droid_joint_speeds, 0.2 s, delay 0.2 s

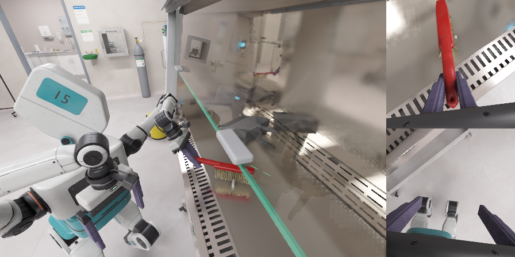R joints 147 18 -114 84 -38 95 -123, 396 -79 148, 0 0 -100, 0 -100 0, 128. L joints -16 116 50 131 -84 85 73, 417 313 82, 54 16 -83, 28 -96 -1, 23. Torso joints 92. Camera 756 -226 629, -48 72 -49, 84 53 -5

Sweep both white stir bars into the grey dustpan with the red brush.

[0.00, 0.00, 0.00, 0.00, 0.00, 0.00, 0.00, 0.00, -0.05, 0.20, 0.07, 0.02, 0.10, -0.15, 0.06, 1.00, 0.000]
